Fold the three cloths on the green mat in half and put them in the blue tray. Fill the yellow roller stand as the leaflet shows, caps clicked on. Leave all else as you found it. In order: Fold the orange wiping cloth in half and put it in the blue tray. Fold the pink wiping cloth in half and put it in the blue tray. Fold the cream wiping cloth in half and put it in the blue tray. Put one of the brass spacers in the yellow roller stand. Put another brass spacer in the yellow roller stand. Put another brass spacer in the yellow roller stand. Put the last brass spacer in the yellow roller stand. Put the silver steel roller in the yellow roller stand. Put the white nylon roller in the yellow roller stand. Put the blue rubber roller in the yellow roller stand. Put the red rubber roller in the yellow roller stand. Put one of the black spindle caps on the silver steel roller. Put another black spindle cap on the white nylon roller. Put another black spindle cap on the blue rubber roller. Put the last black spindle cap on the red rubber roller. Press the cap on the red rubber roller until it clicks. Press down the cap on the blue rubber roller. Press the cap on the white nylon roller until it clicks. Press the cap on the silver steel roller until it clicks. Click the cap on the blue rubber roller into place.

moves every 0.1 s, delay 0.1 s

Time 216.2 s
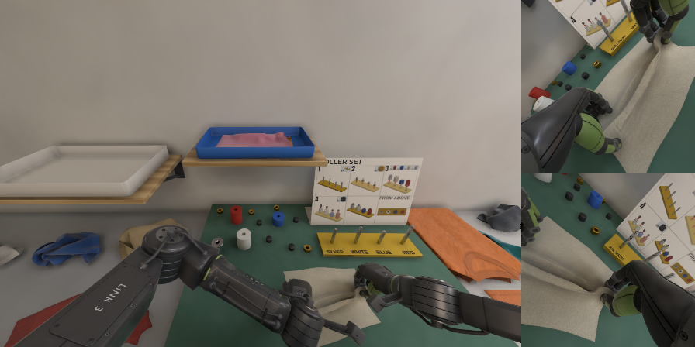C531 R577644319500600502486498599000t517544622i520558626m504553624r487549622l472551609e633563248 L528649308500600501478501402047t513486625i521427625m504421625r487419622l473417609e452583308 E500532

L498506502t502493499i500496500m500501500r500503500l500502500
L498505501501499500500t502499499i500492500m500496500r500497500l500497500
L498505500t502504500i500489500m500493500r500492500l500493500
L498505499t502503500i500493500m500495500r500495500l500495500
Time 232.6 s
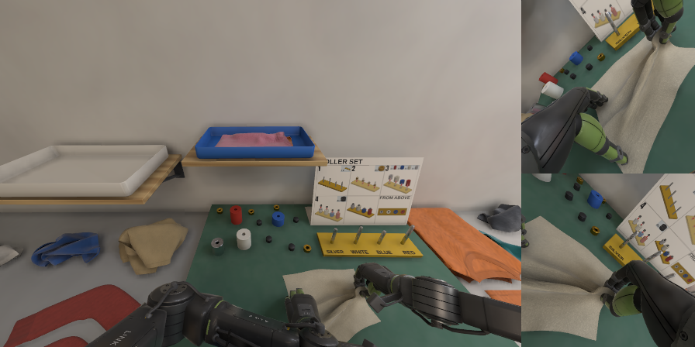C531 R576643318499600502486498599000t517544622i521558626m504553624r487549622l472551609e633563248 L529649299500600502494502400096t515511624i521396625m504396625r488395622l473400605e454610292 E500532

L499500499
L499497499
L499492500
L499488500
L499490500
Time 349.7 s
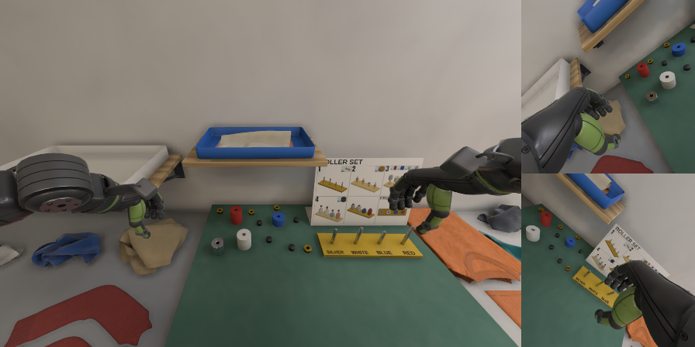C531 R576565316500600500492500600049t514515624i521579625m504579625r487580622l472581610e632556253 L435583327500600500502500400043t515482624i521424626m504424625r487424622l472422609e372542258 E500532

B503490486
L501501500 B506479471
B509468457
B511459445
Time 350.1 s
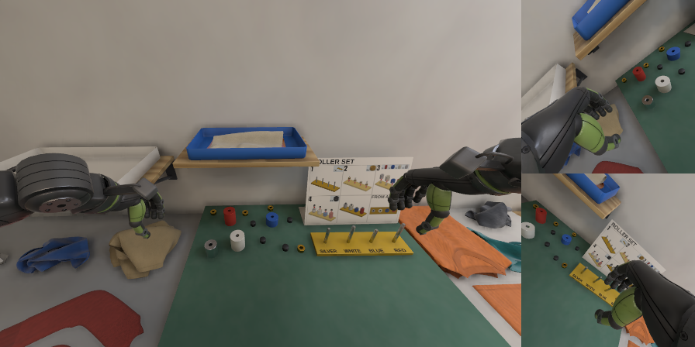C531 R576564316500600500492500600049t514515624i521579625m504579625r487580622l472581610e636556252 L435584327501600501502501400043t515482624i521424626m504424625r487424622l472422609e377542262 E500532

B512453436
B512450432
B512448430
B512451433
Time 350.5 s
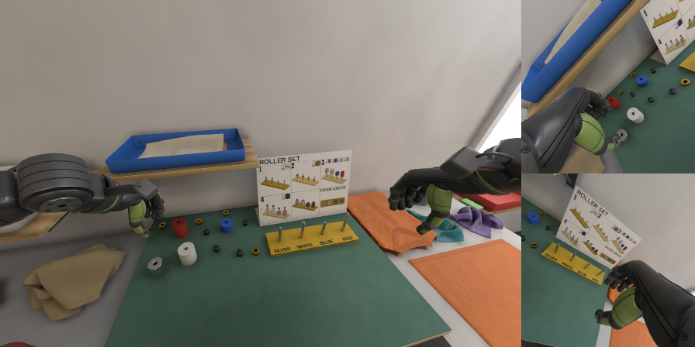C531 R576565316500600500493500600049t514515624i521579625m504579625r487580622l472581610e635556250 L435584327500600500502500400043t515482624i521424626m504424625r487424622l472422609e376542262 E500532

B511455438
B510461447
B508469458
B505480472
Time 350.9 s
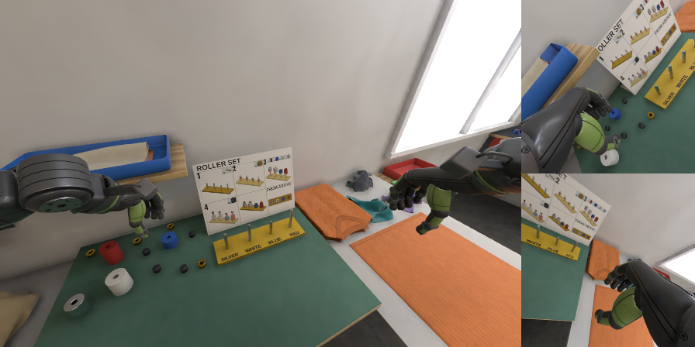C531 R576565316499600500492500600049t514515624i521579625m504579625r487580622l472581610e633556252 L435584327500600500502500400043t515482624i521424626m504424625r487424622l472422609e373542260 E500532

B502491487
hold
hold
hold
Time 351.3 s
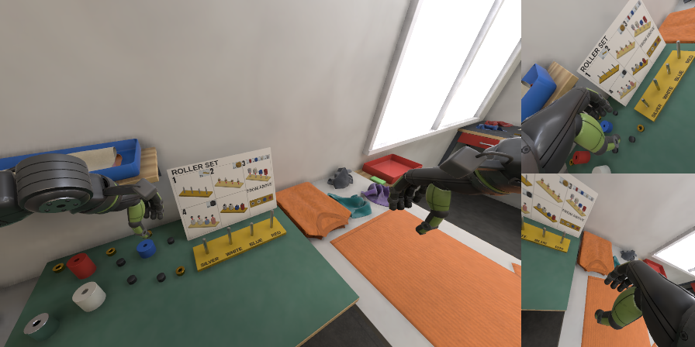C531 R576565316500600500492500600049t514515624i521579625m504579625r487580622l472581610e631556254 L435584327500600500502500400043t515482624i521424626m504424625r487424622l472422609e372542258 E500532

hold
hold
hold
hold
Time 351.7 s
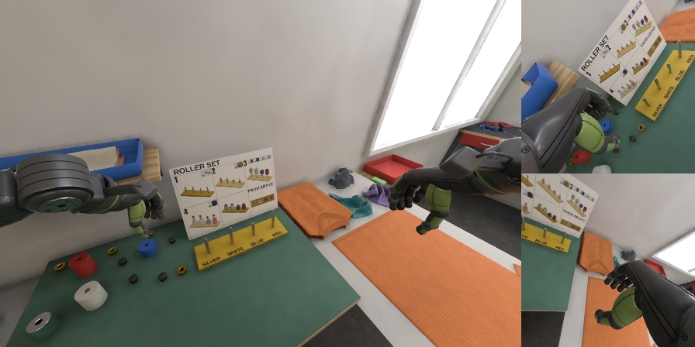C531 R576565316500600500492500600049t514515624i521579625m504579625r487580622l472581610e631556253 L435584327500600500502500400043t515482624i521424626m504424625r487424622l472422609e372542258 E500532

L497486498501499500500i500501500r500501500l500501500
L494470497503497501500t501494500i500504500m500501500r500503500l500503500
L491458497504496502500t500497500m500504500
L489452497504496502500t501491499i500505499r500505500l500505500
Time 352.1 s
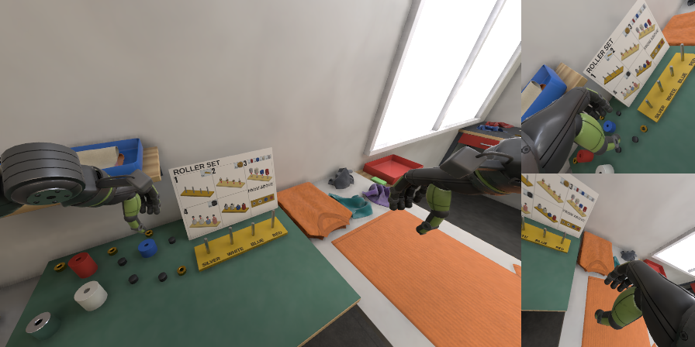C531 R576565316500600500493500600049t514515624i521579625m504579625r487580622l472581610e632556253 L433575326499600503505503400039t515479624i521427626m504425625r487426622l472424609e372540257 E500532

L487452497504495502500t500498500i500503500m500504500l500503500
L486456498504495502500t500493499i500505499r500505500l500505500e503485496
L486460499504495502500t501481494i499512497m500505498
L486466500504495502500t500498501i500504500m500505500r500504500l500505500
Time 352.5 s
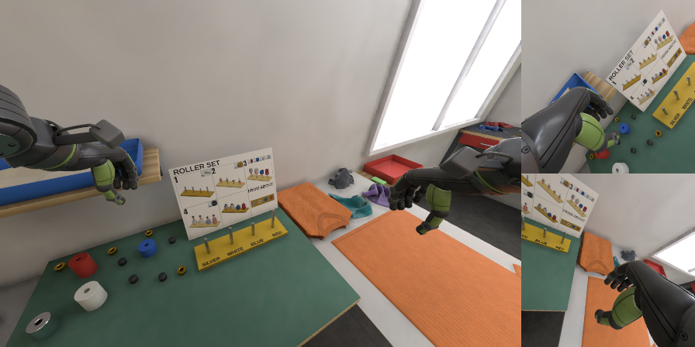C531 R576565316500600500492500600049t514515624i521579625m504579625r487580622l472581610e632556253 L427554326496599510512510401026t515472623i521432625m504429625r487431622l472429609e374534255 E500532

L486474501504495501500t499503502
L485480502504495501500t499506503i500499502m500503501r500504500l500504500
L483486504504495502500i500499500m500500501
L480491508504494501500t501489497i500506498m500503499r500504500l501504500
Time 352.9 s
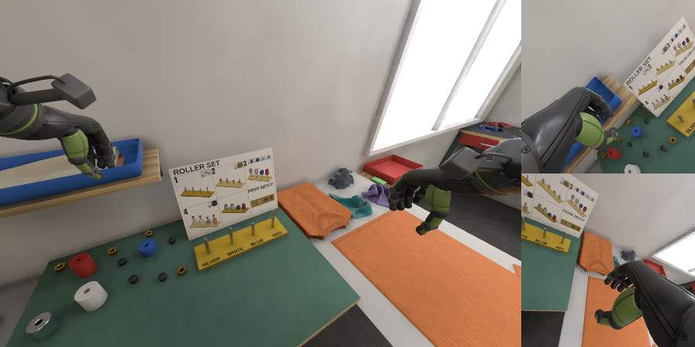C531 R576565316500600500492500600049t514515624i521579625m504579625r487580622l472581610e632556253 L421543327493599515519516403020t515470624i521436625m504434625r487435622l472434609e374533255 E500532

L476494515504494501500t500497500i500503500m500505500
L473496522504494501500t501492498i500504499m500503499r500504500l500503500
L472497528504494501500t499502501i500500501m500503500l500502500
L473497530504495501500t500496499i500502499r500504500l500503500e502498504
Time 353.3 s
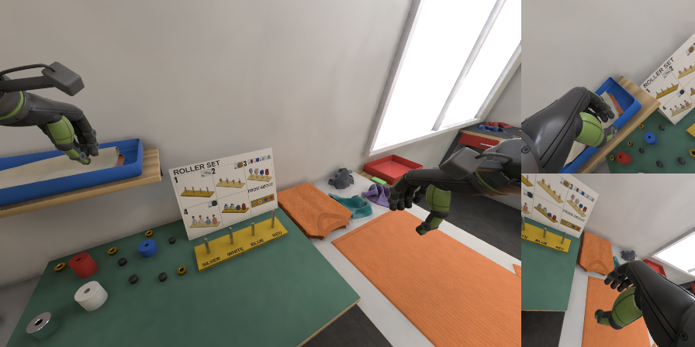C531 R576565316500600500492500600049t514515624i521579625m504579625r487580622l472581610e632556253 L410540335490597520528522406009t516463623i521440624m504438625r487440622l472438609e374534256 E500532

L475497530503496500500t501484494i500508497m500505498l500503500
L478498529502496500500t500500501i500502500m500504500r500502500l500503500
L482501529502496500500t499504503i500499502m500503501
L486502528502497500500t499506503i500499502m500502501r500501500
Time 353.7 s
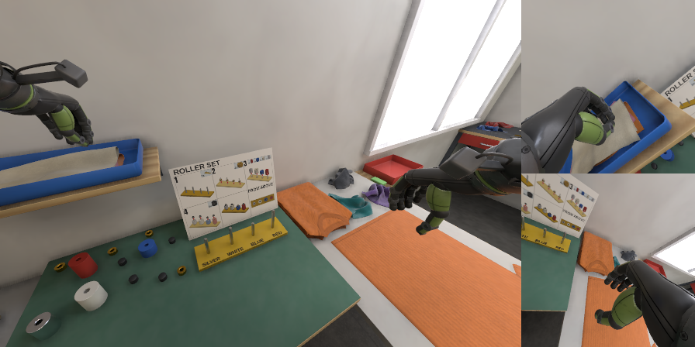C531 R576565316500600500493500600049t514515624i521579625m504579625r487580622l472581610e632556253 L399539349489597522534525409000t515458622i521443624m504443624r487443622l472441609e376533260 E500532

L488504527501498500500i500502501
L489506527501498500500t501493498i500504499m500502499r500505500l500504500
L489507525501498499500t500497500i500504500m500504500r500506500l500505500e508495513
L490508522501498500500t500498501i500505500
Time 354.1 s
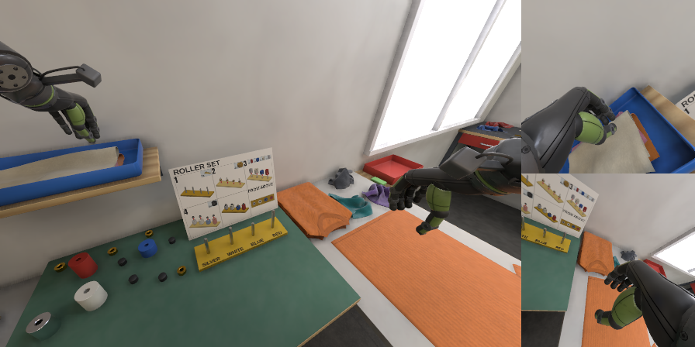C531 R576565316500600500492500600049t514515624i521579625m504579625r487580622l472581610e632556253 L394541362488597523537525411000t515459623i521445625m504445625r487446622l472444609e379531266 E500532

L493507516t500499501m500504500l500502500
L495509510500499500500t501496499i500503499m500501500
L497509505t502481492i499511496m500505498
L498508502t503476489i499514494m500506497
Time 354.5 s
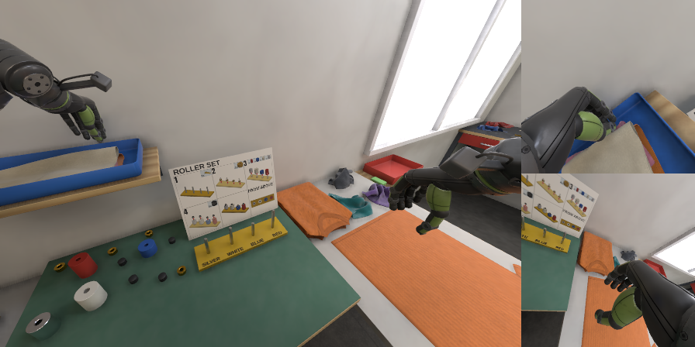C531 R576565316500600500492500600049t514515624i521579625m504579625r487580622l472581610e632556253 L391544369488597522539525411000t515458624i521448626m504449625r487449622l472447609e381531269 E500532

L499509501501500500500t502486494i499509496m500504498
L500510500t501497499i499504498m500501500
L500511500t500501500i499502499m500499500
L499510500
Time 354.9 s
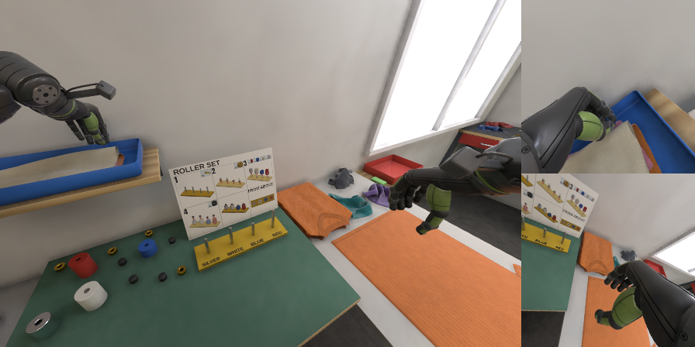C531 R576565316500600500492500600049t514515624i521579625m504579625r487580622l472581610e632556253 L390548370488597523539526412000t515456623i521447625m504450625r487449622l472447609e380533269 E500532

L499511500m501500500
L500512500t501491497i499506498m501502499r500504500l500504500
L500510499t504475488i498515494m501507497
L500506499t506462476i498523488m501511494
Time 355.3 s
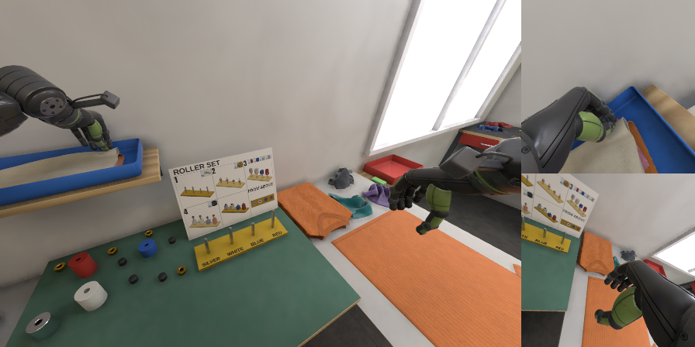C531 R576565316500600500492500600049t514515624i521579625m504579625r487580622l472581610e632556253 L390553370488597523539526412000t514456623i521448625m504449625r487451622l472449610e379535268 E500532

L500503499t507462475i497524487
Lt507465477
hold
hold
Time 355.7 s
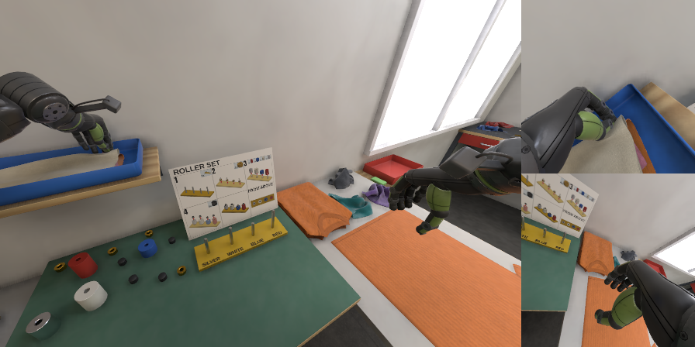C531 R576565316500600500492500600049t514515624i521579625m504579625r487580622l472581610e632556253 L390554370488597523539526412000t516452622i522448626m508449625r487453622l472451609e379535268 E500532

L498497497
L496494495
L494491494
L493490493
L492489492
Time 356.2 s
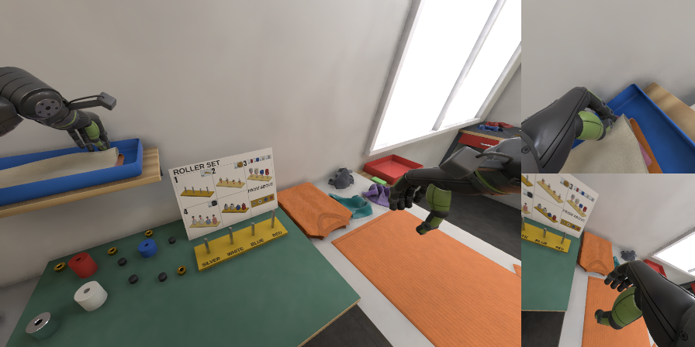C531 R576565316500600500492500600049t514515624i521579625m504579625r487580622l472581610e632556253 L388551368488597523539526412000t516452622i522448626m508449625r487453622l472451609e378535267 E500532

L492489492
L492489492
L493489493
L494491494r500496500l500496500
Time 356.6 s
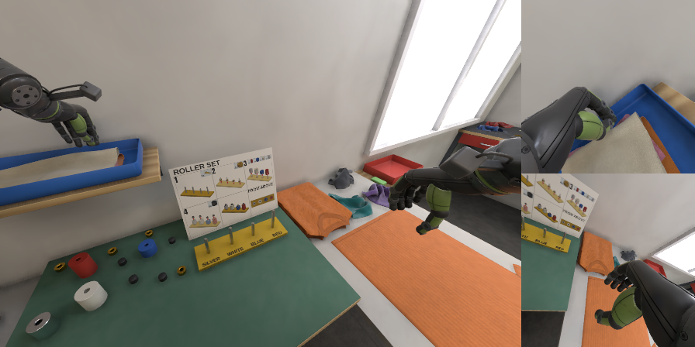C531 R576565316500600500492500600049t514515624i521579625m504579625r487580622l472581610e632556253 L384546365488597523539526412000t516452622i522448626m508449625r487453622l472451609e377535265 E500532

L496495496e500496496
L498498497t505469479i497522488m497510494
Lt503476485i497518492m496507496
Lt502484490i499513494m497505497
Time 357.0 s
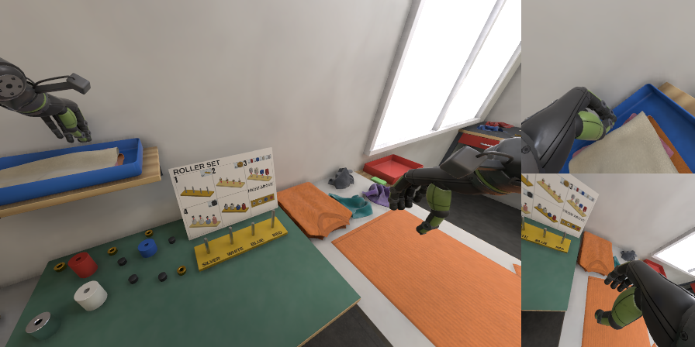C531 R576565316500600500493500600049t514515624i521579625m504579625r487580622l472581610e632556253 L383544364488597523539526412000t515451621i522447626m506449625r487450622l472447609e377533264 E500532

Lt501492495i500509497m499502499
L501500498t501497497i499506498m500501500
L506497491500501500500t500501499i498502500m499499501r500498500l500499500
L513493482499502500500t500510502i499495501m499493502r500494500l500494500
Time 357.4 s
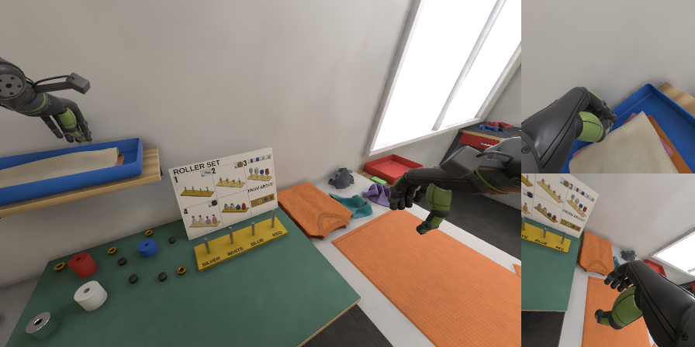C531 R576565316500600500492500600049t514515624i521579625m504579625r487580622l472581610e632556253 L383543364488597523539526412000t514452620i523449626m503449625r487449622l472447609e377533263 E500532

L519491474498502500500t499515502i500490501m499490501r500492500
L523491469498503500500t500514502i501489502m500491501r500492500l500494500
L525493469498503500500t500511501i500491500m501493500r500493500l500493500
L526496470497503499500t501508501i499493499m501494500r500493500l500492500
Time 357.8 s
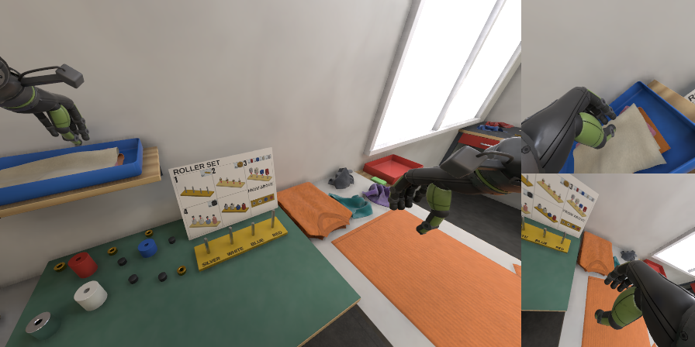C531 R576565316500600500492500600049t514515624i521579625m504579625r487580622l472581610e632556253 L392539352489597522535524410013t513467623i523438627m502439626r487440622l472440609e375534259 E500532

L527499471497504499500
L528501472496505499500t501504501i499496500m501495500r500495500l500494500
L530505471495505499500i499498500e498497492
L532509471495505498500t500503501i499497500m500496500r500495500l500495500
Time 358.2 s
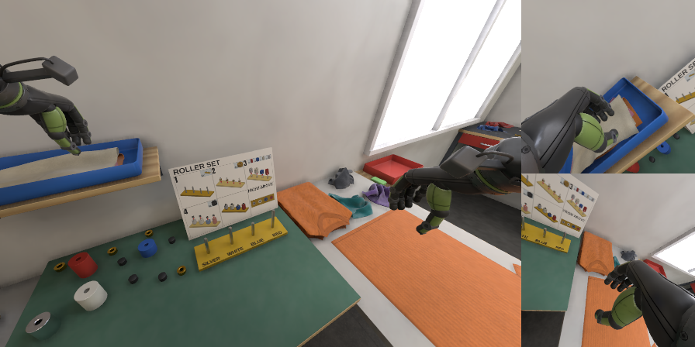C531 R576565316500600500492500600049t514515624i521579625m504579625r487580622l472581610e632556253 L404539340491598518530520407026t514474624i522433626m504433626r487433622l472431609e374533256 E500532

L534513471495506498500
L533517474495506498500t501503500i500496499m500497499r500496500l500496500
L529519480495505498500
L524521487495505498500t501503500i500497500m500497500r500497500l500497500
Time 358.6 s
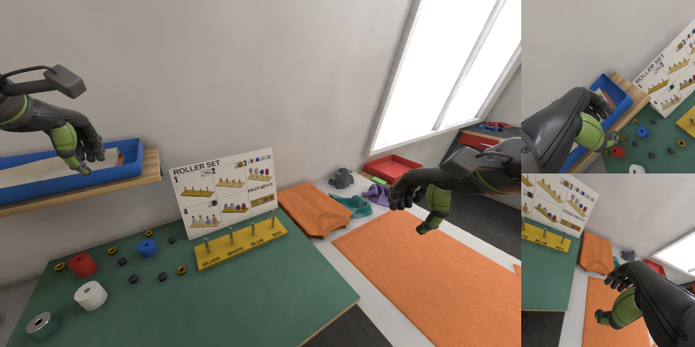C531 R576565316500600500492500600049t514515624i521579625m504579625r487580622l472581610e632556254 L419545328494599512522513403033t515477624i521429625m504429625r487429622l472426609e373534255 E500532

L519523494496504498500m500498500
L514525499496503499500t500502500i500498500m500498500r500498500l500498500
L511529502497503499500e499504502
L510534502497503498500t500502500m500498500r500498500l500498500e498506500
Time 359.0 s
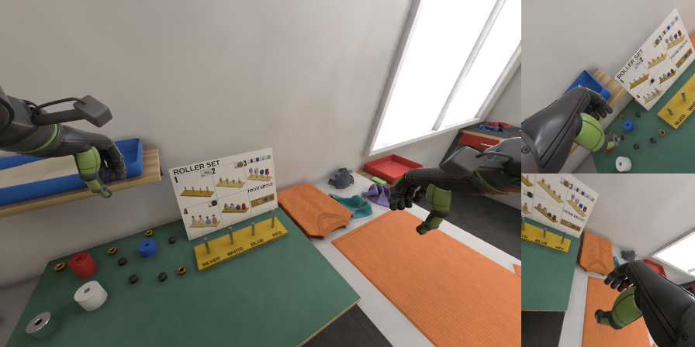C531 R576565316500600500492500600049t514515624i521579625m504579625r487580622l472581610e632556253 L427555325497600506517506402038t515480624i521426625m504427625r487426622l472424609e374535256 E500532

L509538501497503498500i500499500
L508541501498502499500t500502500i500498500m500498500
L506545501498502499500
L505546501r500499500l500499500
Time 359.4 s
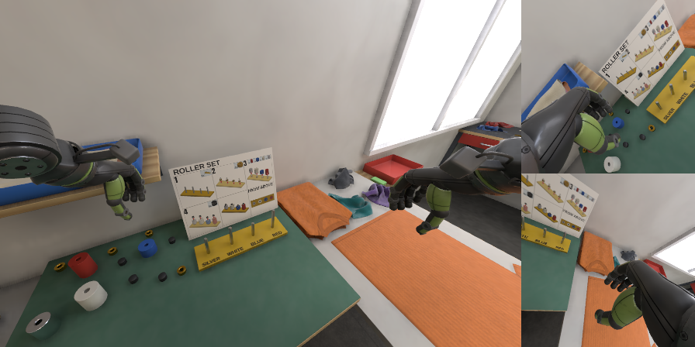C531 R576565316500600500492500600049t514515624i521579625m504579625r487580622l472581610e632556253 L431573326499600502513502401042t515482624i521425625m504424625r487424622l472422609e372540257 E500532

L503538500499501499500t500501500
L501527499
L500514499
hold
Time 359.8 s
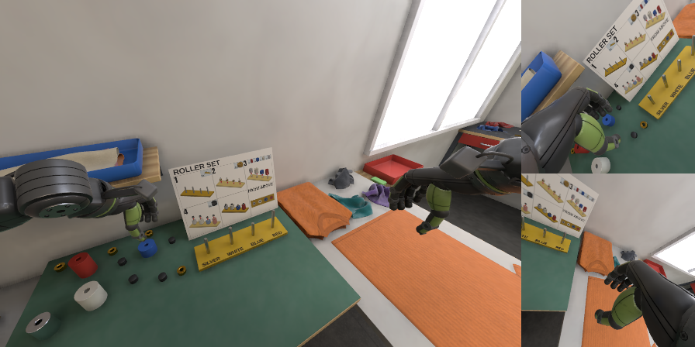C531 R576565316500600500492500600049t514515624i521579625m504579625r487580622l472581610e632556253 L432587326500600500512500401043t515482624i521424625m504424625r487423622l472422609e372545257 E500532

L500501500
hold
L500501499
R500505499e500504500 L500504499e500501499
R500511499e500511500 L500511499e500507499
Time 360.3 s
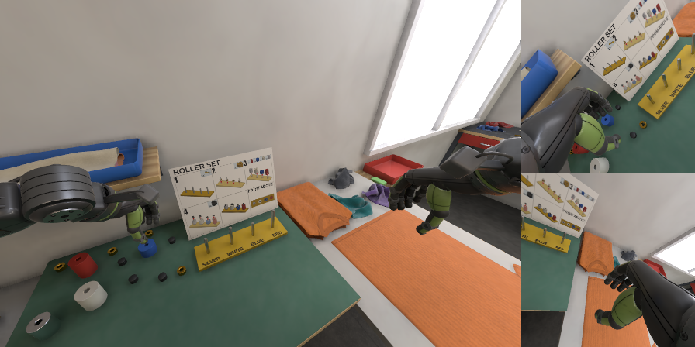C531 R576565316500600500492500600049t514515624i521579625m504579625r487580622l472581610e632556253 L432588326500600500512500401043t515482624i521424625m504424625r487423622l472422609e372544257 E500532

R500518499e500516499 L500518499e500516500
R500523499e501519497 L500523499e500520500
R500525499e501521497 L500525499e500521500
R500521499e500520500 L500521500e500520500
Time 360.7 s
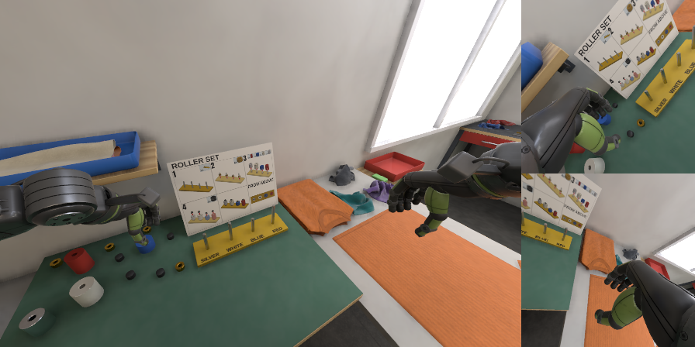C531 R576567316500600500493500600049t514515624i521579625m504579625r487580622l472581610e632556252 L432589326500600500512500401043t515482624i521424625m504424625r487423622l472422609e372545257 E500532

R500520500e500520501 L500520500e500521500
R500521500e500521501 L500521499e500521500
R499521500e500521500 L500522499e500520500
R499521499e500520500 L500521500e500520500
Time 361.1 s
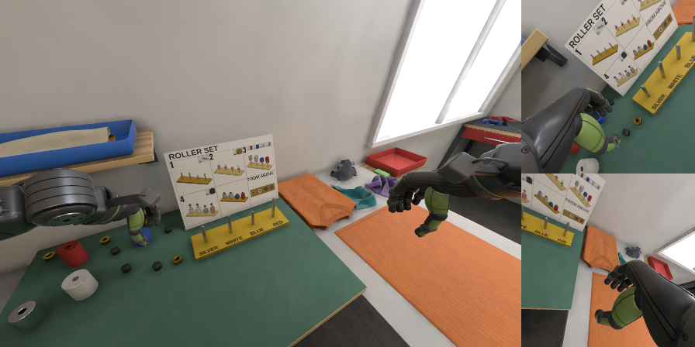C531 R576567316500600500493500600049t514515624i521579625m504579625r487580622l472581610e632556252 L432589326500600500512500401043t515482624i521424625m504424625r487423622l472422609e372545257 E500532

R500521499e500521500 L499521500e500521500
R500519499e500520501 L499519500e500519500
R500518500e500517500 L500518499e500517500
R500515500e500515501 L500515499e500516500
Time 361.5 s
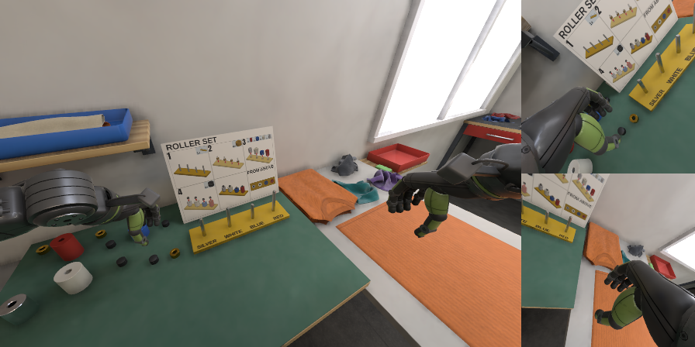C531 R576567316500600500492500600049t514515624i521579625m504579625r487580622l472581610e632557253 L432589326500600500512500401043t515482624i521424625m504424625r487423622l472422609e372545258 E500532

R500508500e499513504 L500508500e501512500
hold
hold
hold
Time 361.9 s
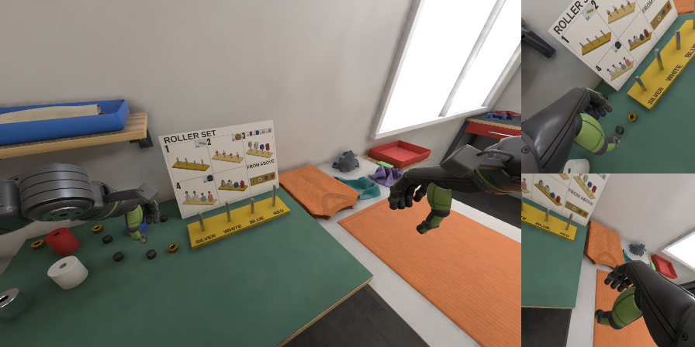C531 R576564316500600500492500600049t514515624i521579625m504579625r487580622l472581610e632556254 L432587326500600500512500401043t515482624i521424625m504424625r487423622l472422609e372544258 E500532

hold
L502511504
L503520509
L504526514499500500500
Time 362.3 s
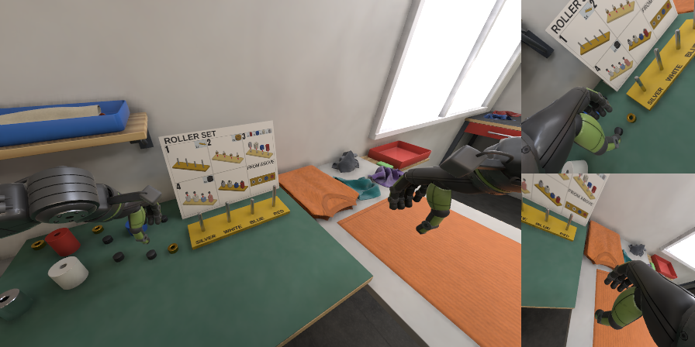C531 R576564316500600500492500600049t514515624i521579625m504579625r487580622l472581610e632556254 L432591328500600500512500401043t515482624i521424625m504424625r487423622l472422609e372544260 E500532

L505529516t500499500i500501500
L505530515
L503528513
L502525509
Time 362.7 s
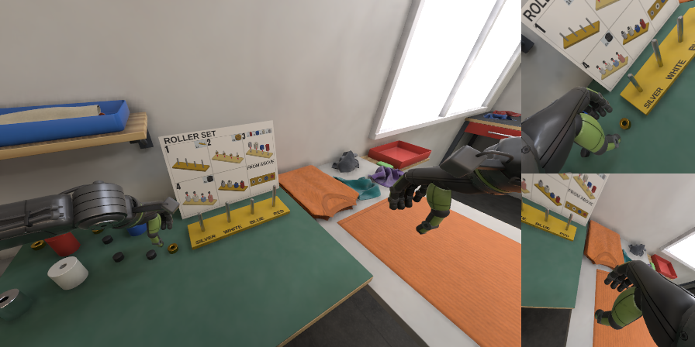C531 R576564316500600500492500600049t514515624i521579625m504579625r487580622l472581610e632556254 L434603335500600499512499401042t515482624i521425625m504424625r487423622l472422609e375546266 E500532

R500501499 L501523506
L501521503e502504506
L500519502e501503504
L500517501e502503504
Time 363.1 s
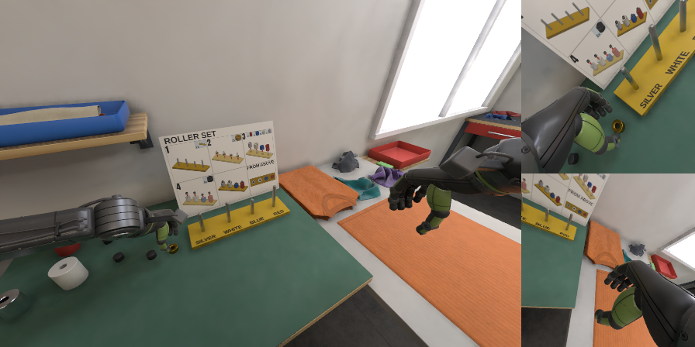C531 R576565316500600500492500600049t514515624i521579625m504579625r487580622l472581610e632556253 L435613337500600499512499401042t515482624i521425625m504424625r487423622l472422609e376548269 E500532

L499517500
L499515500
L500512500
L500509499
